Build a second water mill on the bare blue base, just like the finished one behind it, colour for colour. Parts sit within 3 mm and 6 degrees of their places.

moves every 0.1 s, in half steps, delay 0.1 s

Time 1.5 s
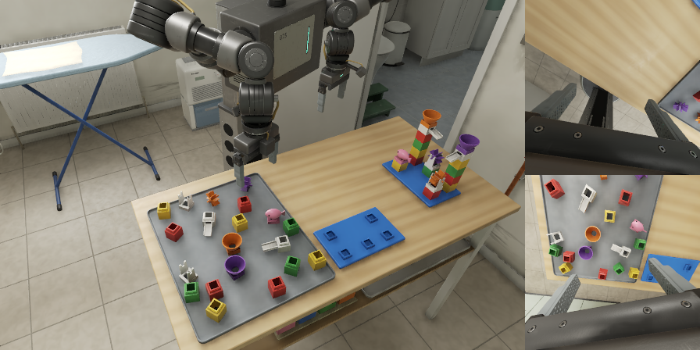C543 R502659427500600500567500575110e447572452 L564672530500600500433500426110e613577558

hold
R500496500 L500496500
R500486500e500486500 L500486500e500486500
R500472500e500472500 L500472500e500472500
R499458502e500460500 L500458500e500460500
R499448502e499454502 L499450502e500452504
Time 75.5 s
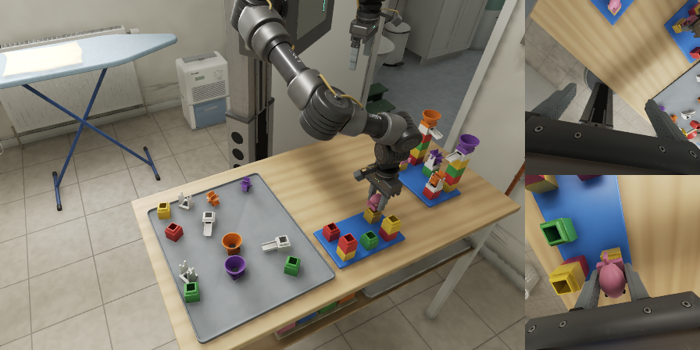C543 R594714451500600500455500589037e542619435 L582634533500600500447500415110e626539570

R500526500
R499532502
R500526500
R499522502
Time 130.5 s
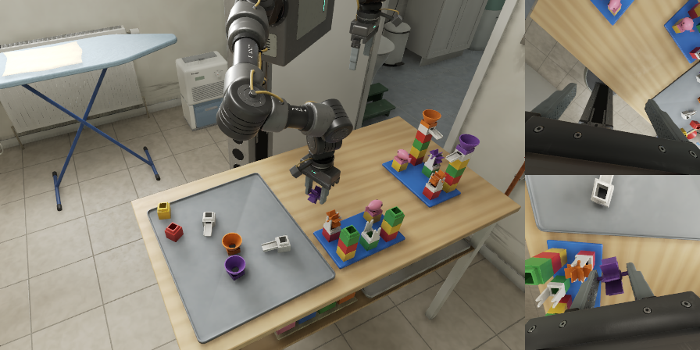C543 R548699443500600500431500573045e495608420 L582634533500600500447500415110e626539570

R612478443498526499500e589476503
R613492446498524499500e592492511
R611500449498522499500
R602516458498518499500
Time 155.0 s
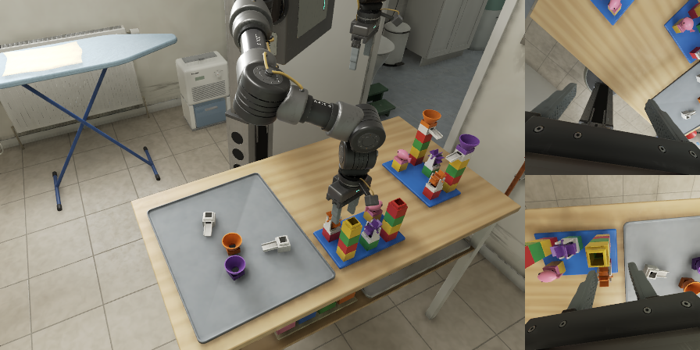C543 R558689417500600500424500436050e504597419 L583634534500600500447500415110e626539569

R405570516502412501500
R405580516502410501500
R408584516500412500500
R409582518500418500500
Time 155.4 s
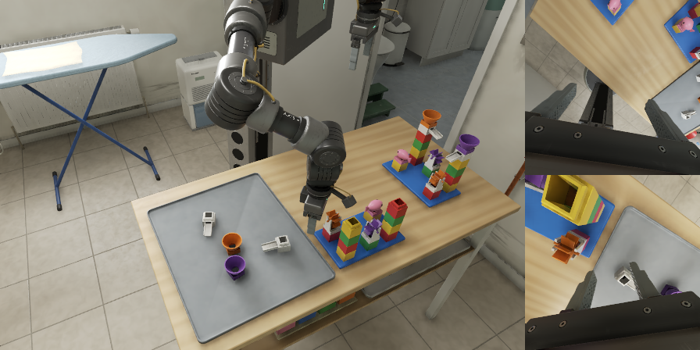C543 R539703420500600500472500404054e490600419 L582634533500600500447500415110e626539569

R417576515500432500500
R430568513501446498500
R447554508501464498500
R466540506500478500500
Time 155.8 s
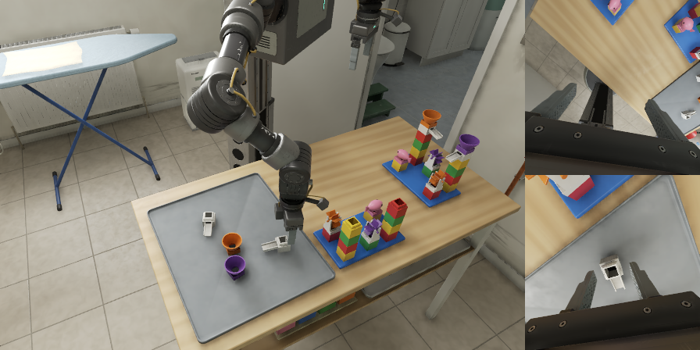C543 R524718423500600500516500401054e481605421 L582634534500600500447500415110e626539569

R485522504
hold
hold
hold
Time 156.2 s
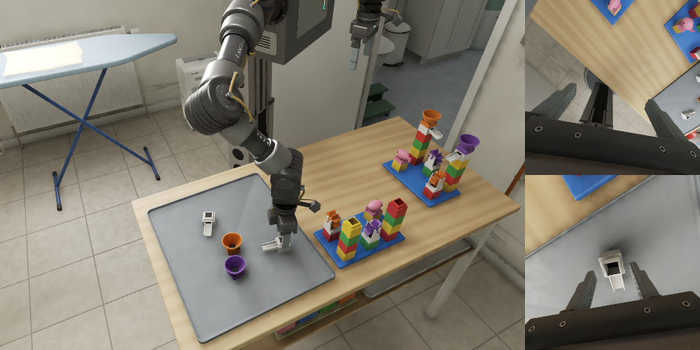C543 R521722424500600500522500403054e479607422 L582634533500600500447500415110e626539569

hold
R502516501
R504534500e522516500
R504542502e527520500
R504534502
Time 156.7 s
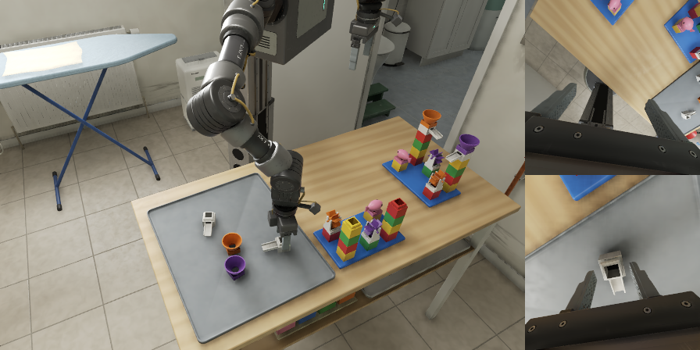C543 R521725424500600500522500402054e481608422 L582634534500600500447500415110e626539569

R500520500
hold
hold
R501498503500500500475
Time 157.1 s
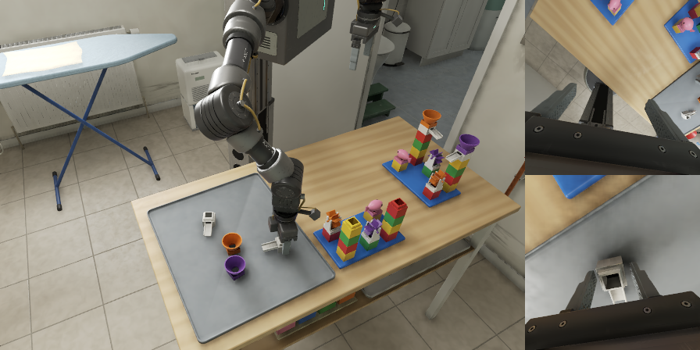C543 R521730423500600500522500402054e484611422 L583634533500600500447500415110e626539569

hold
R502500501
hold
hold
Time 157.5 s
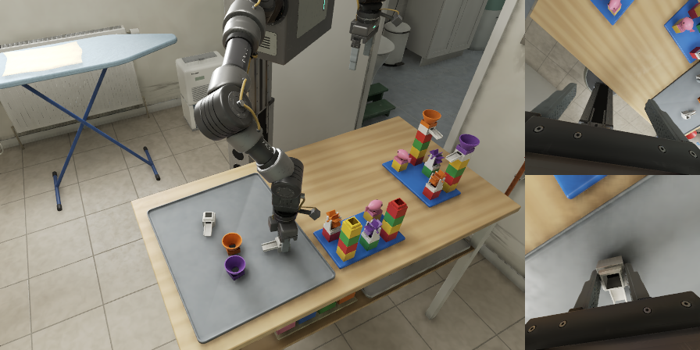C543 R521730424500600500522500402037e484611422 L582634533500600500447500415110e626539569

hold
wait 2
R502482501
R507462503
R522440509498498499500
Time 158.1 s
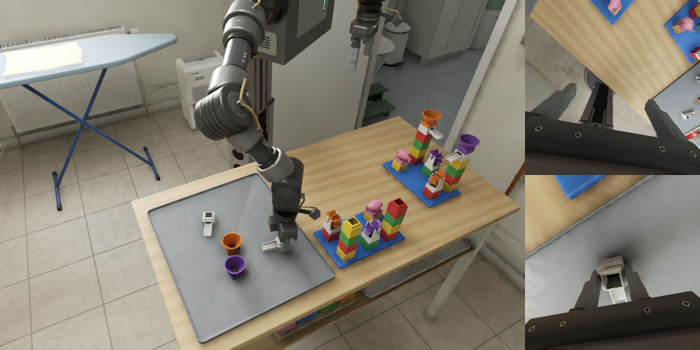C543 R521729424500600500522500402037e484610422 L583634533500600500447500415110e626539569

R542426518
R563418526500496500500
R579416529502494501500
R586418528502492501500
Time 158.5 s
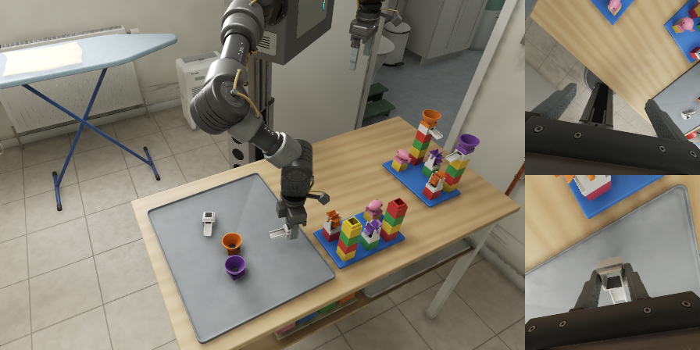C543 R529715427500600499523499403037e483604421 L582634533500600500447500415110e626539569

R592418527500492500500
R594426526500492500500e577472493
R601436525500490500500e595474497
R609452522499488502500
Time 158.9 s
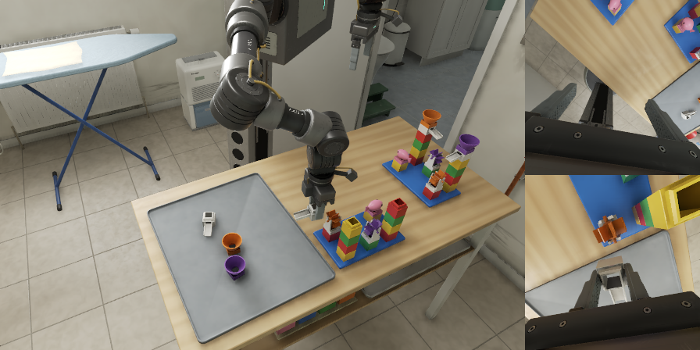C543 R546699432501600500529500404037e495600419 L582634533500600500447500415110e626539569

R616462518499488502500
R620466514500488500500
R621468507500488500500
R619468502500488500500
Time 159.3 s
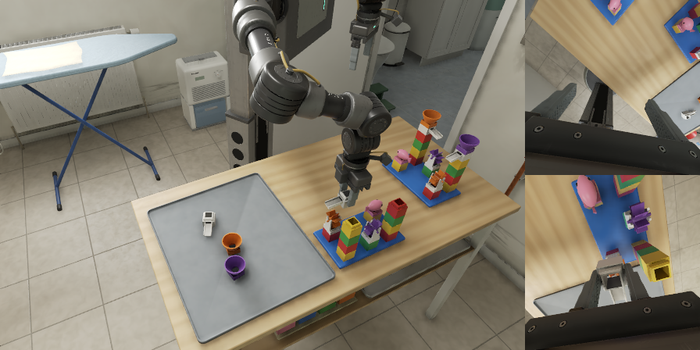C543 R569691435500600500536500407037e516596420 L583634534500600500447500415110e626539569

R616470498500490500500
R612472494499492497500e600472537
R597480492498494499500e586470542
R573490491498494499500e568482535
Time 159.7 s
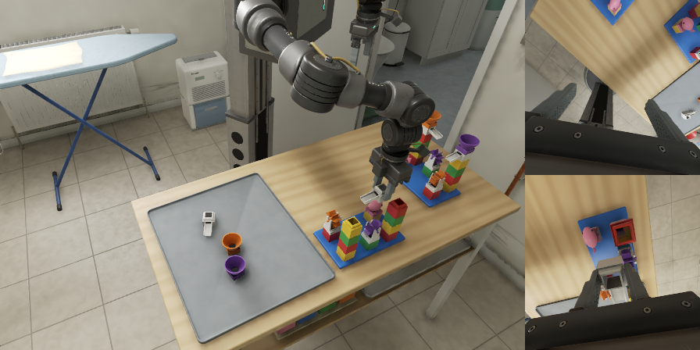C543 R592685435500600500543501410037e537593427 L582634533500600500447500415110e626539569

R547500494e545496526
R524502496
hold
R501498498501500498500
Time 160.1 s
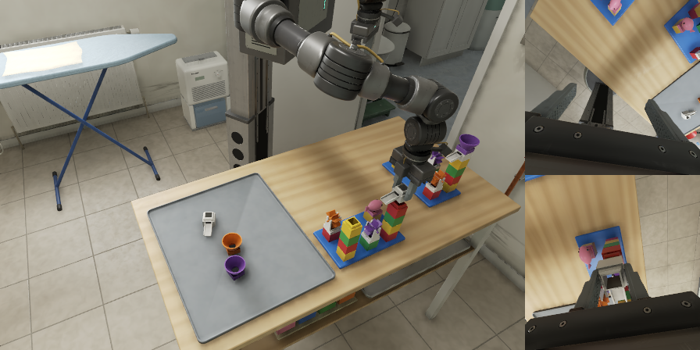C543 R603684434500600500545500411037e547591433 L583634534500600500447500415110e626539569

hold
hold
R499516502
R499530502
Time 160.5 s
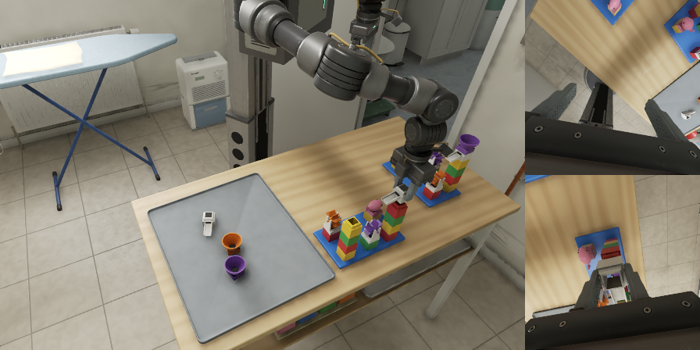C543 R603684434500600500545500411037e547591432 L582634533500600500447500415110e626539569

R498534499
R500526500500502500500
R500522500
R500520500
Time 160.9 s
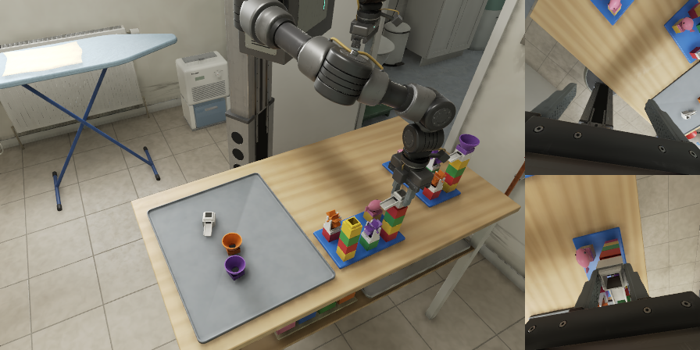C543 R603690434500600500545500411037e548594433 L583634533500600500447500415110e626539569

hold
R497508501
hold
hold
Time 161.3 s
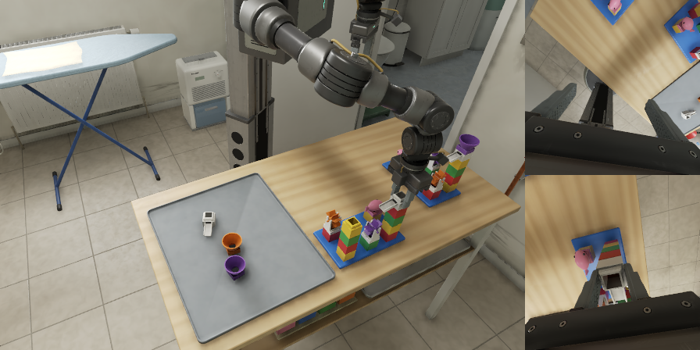C543 R603691434500600500544500410037e548595434 L582634534500600500447500415110e626539569

R498504499
R500500500500500500513
hold
hold
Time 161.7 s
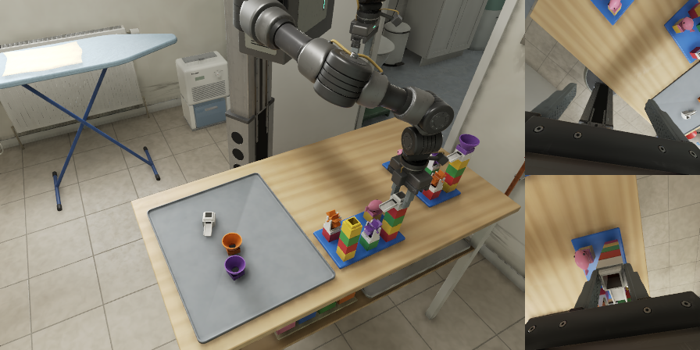C543 R603691434500600500544500410037e548595433 L582635534500600500447500415110e626539569

hold
R499494502
R497478501
R496462500500502500500
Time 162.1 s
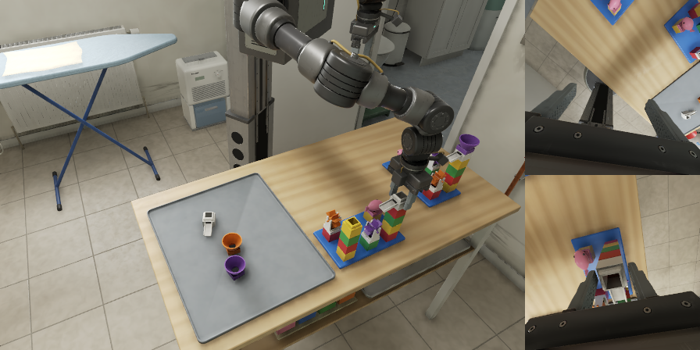C543 R603691434500600500544500410050e548595433 L582634533500600500447500415110e626539569

R484452501500510500500
R467454504500520500500
R437474505500542500500e442476468
R412494508502562501504e425486462
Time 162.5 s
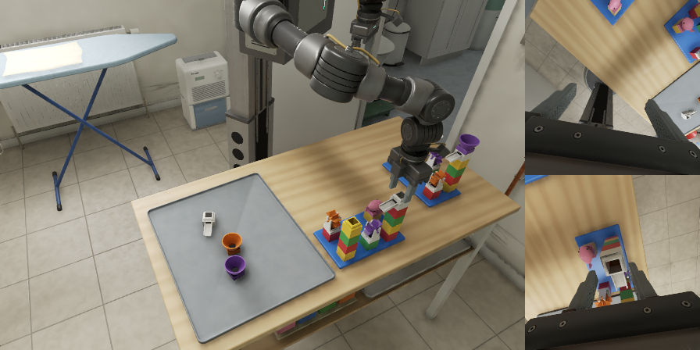C543 R600683434501600500539499408050e544591430 L583634534500600500447500415110e626539569

R389512509502586501500e409504458
R384520510502600501500e400518463
R386522511502608501500
R392520512502610501500
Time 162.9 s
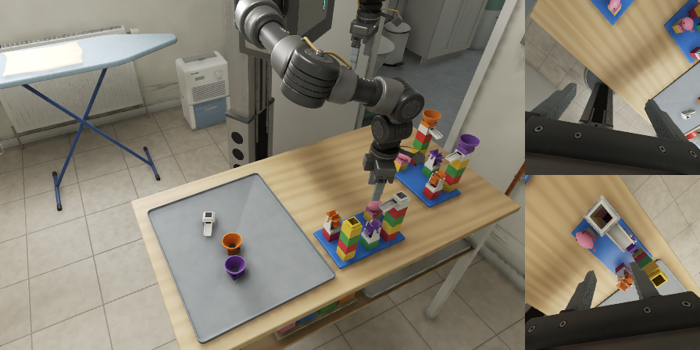C543 R580684436500600500486500401054e527590423 L582634533500600500447500415110e626539569

R399520511500612500500
R406518510500610500500
R409520509501612503500
R412520508502612501500e424508497
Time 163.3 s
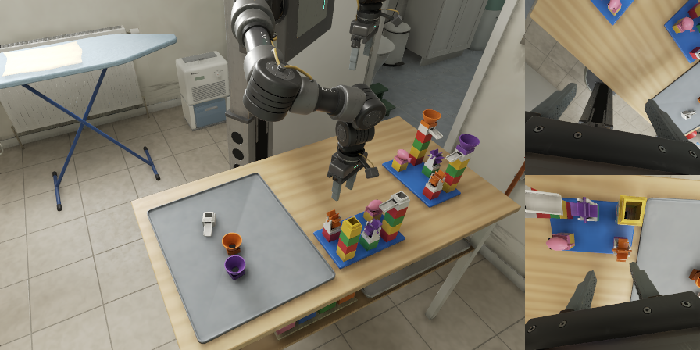C543 R560688438501600500422500437054e508595419 L582634533500600500447500415110e626539569

R413520509500612500500
R413520509500610500500
R416520508502610501500
R414522507502612501500
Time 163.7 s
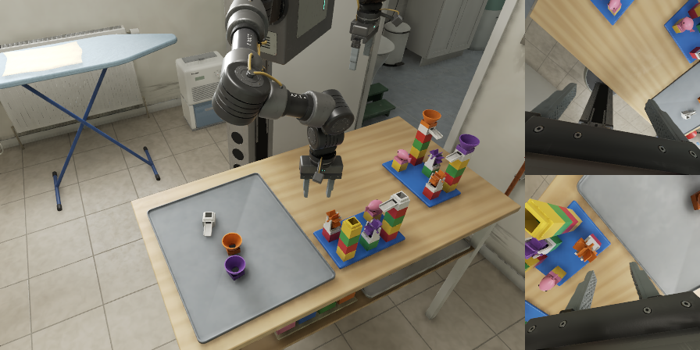C543 R545692439501600500400501499054e492597419 L582634533500600500447500415110e626539569

R416522508500610500500
R415524510500612500500
R416524508500610500500
R414526507502612501500
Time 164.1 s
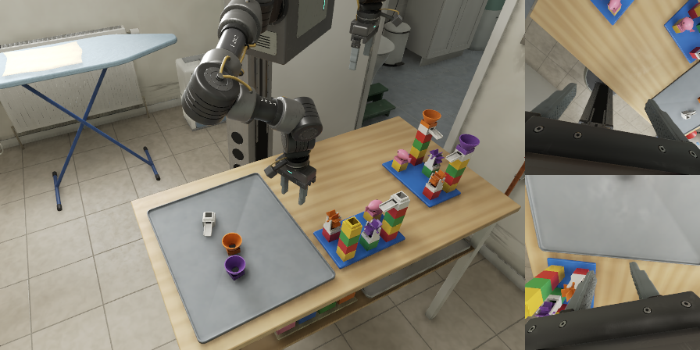C543 R526697441501600500433501575054e476598421 L582634533500600500447500415110e626539569

R413526509502610501500
R411528510500610500500
R409530509500610500500
R404532509500612500500
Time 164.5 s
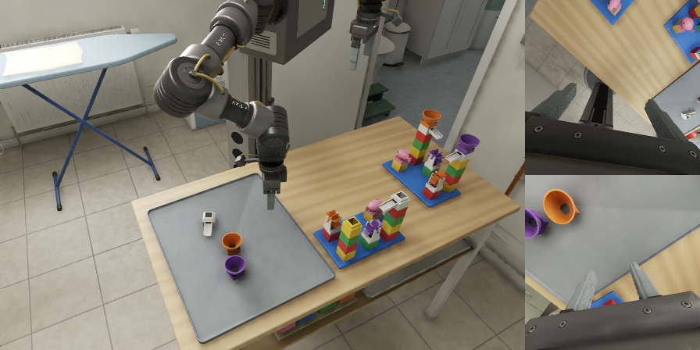C543 R509702443500600500503500600054e461597426 L582634533500600500447500415110e626539569

R400536509500612500500
R397538510500608500500
R390542511500606500500e450478529
R386544511500604500500
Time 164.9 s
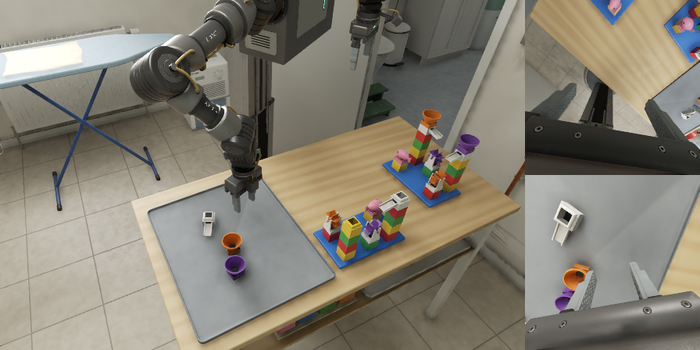C543 R489709445500600500571500570054e450593431 L582634533500600500447500415110e626539569

R393544510500590500500
R403542508500572500500
R429538505500548500500
R455530505501530498500
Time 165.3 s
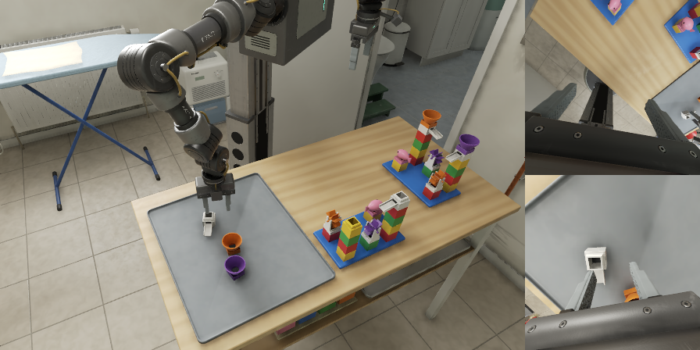C543 R468718447500600500599500515054e444591434 L582634534500600500447500415110e626539569

R480516504501514498500
hold
hold
hold
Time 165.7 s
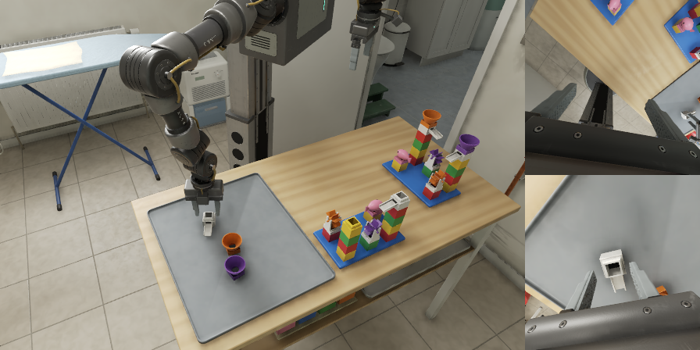C543 R462722447500600501600500501054e445592434 L582634533500600500447500415110e626539569

hold
R503512499
R504524500499498502500
R504530502
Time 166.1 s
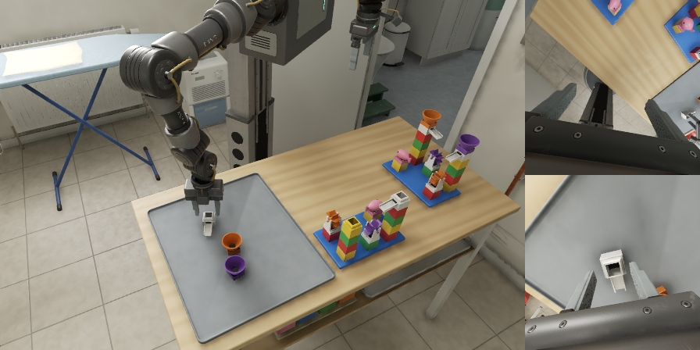C543 R462723447500600500600500501054e446593434 L582634534500600500447500415110e626539569

R504528502
R500524500
R499520502
R499512502
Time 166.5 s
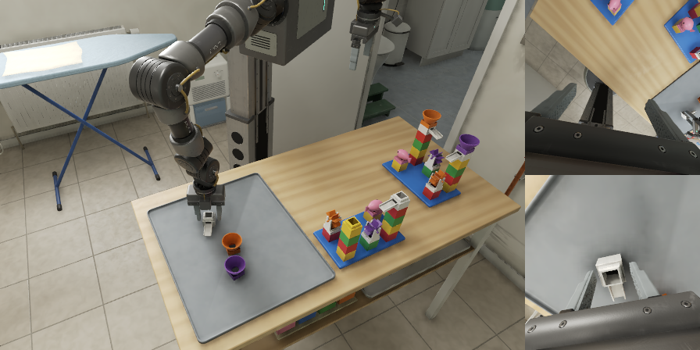C543 R463728447500600500600500502054e450598431 L582634533500600500447500415110e626539569

hold
hold
R500500500500500500475
hold
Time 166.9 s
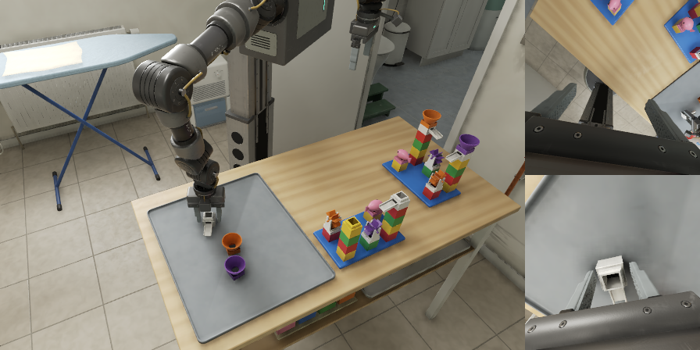C543 R463730447500600500600500502054e451600431 L582634533500600500447500415110e626539569

hold
hold
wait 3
R502500501498500499490
hold
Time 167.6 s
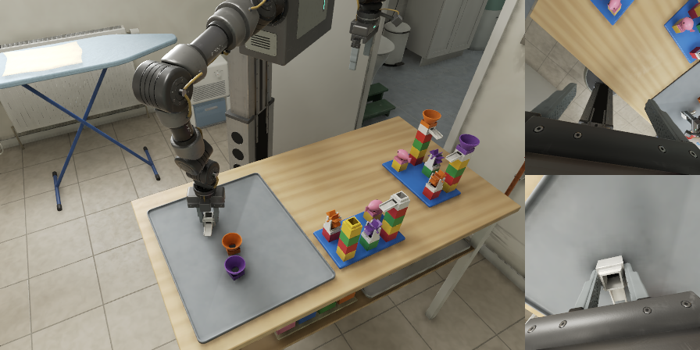C543 R463730447500600500600500502037e451600431 L582634533500600500447500415110e626539569

hold
hold
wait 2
R502480501501498498500
R510458498501494498500
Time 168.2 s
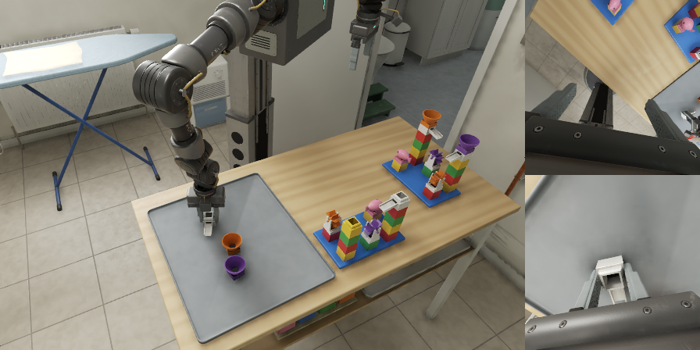C543 R463730447500600499600500502037e451600431 L582634533500600500447500415110e626539569

R531440491500480500500
R559434484500462500500
R587434476502438501500
R606438469502418501500
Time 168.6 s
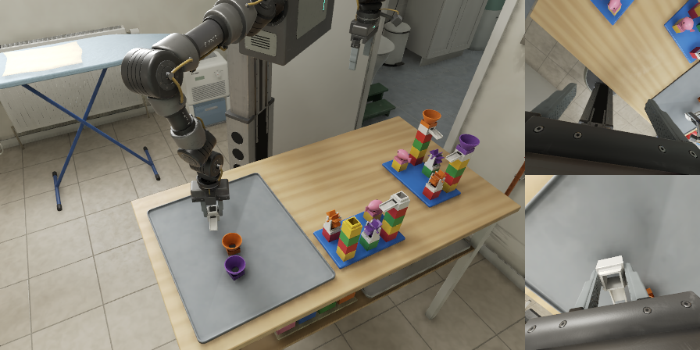C543 R469720446501600500599499516037e446592434 L582634534500600500447500415110e626539569

R615444464499400502500
R613448464499392502500
R607452467500388500500
R601454471500386500500
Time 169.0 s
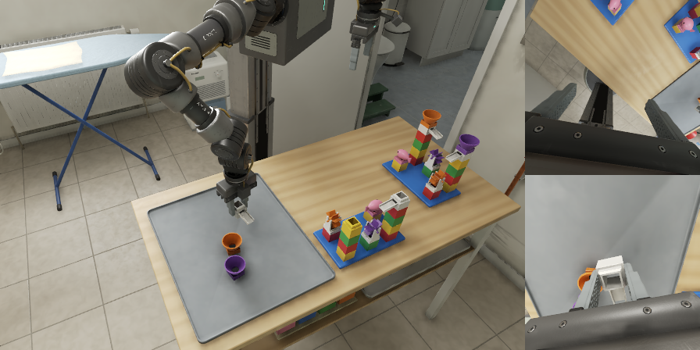C543 R487710440500600500576500565037e449592432 L582634533500600500447500415110e626539569

R595458473500386500500
R595462473500386500500
R595464473500386500500
R594466472500386500500
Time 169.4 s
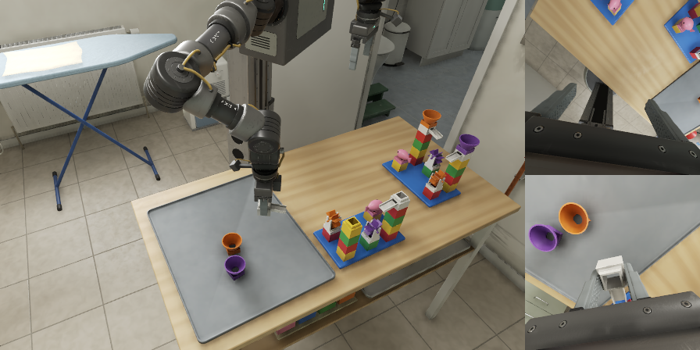C543 R509700433500600500499500600037e459596427 L582634534500600500447500415110e626539569

R596466471498386499500e577508475
R596468471498386499500e583500476
R599466470498384499500
R601468471499386502500
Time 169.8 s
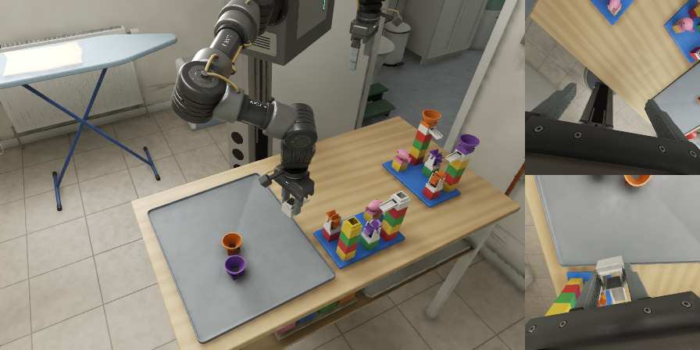C543 R528693427501600500429500570037e474598422 L582634533500600500447500415110e626539569

R608468470499386502500
R615470469500388500500e614476489
R614472466499400497500e614468493
R605478466498418499500
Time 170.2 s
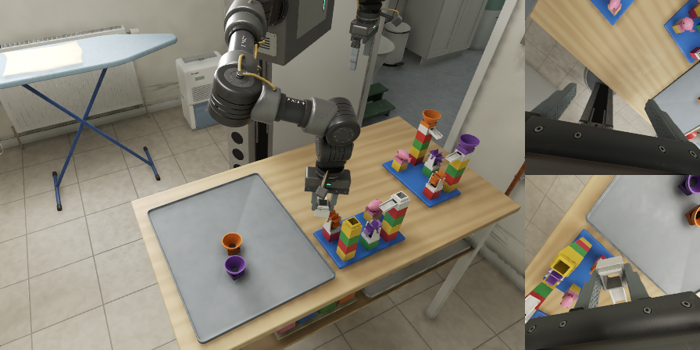C543 R549687422499600501400499500037e494597419 L582634533500600500447500415110e626539569

R580490477498442499500
R554498484498462499500
R527502491499480497500
R508502497
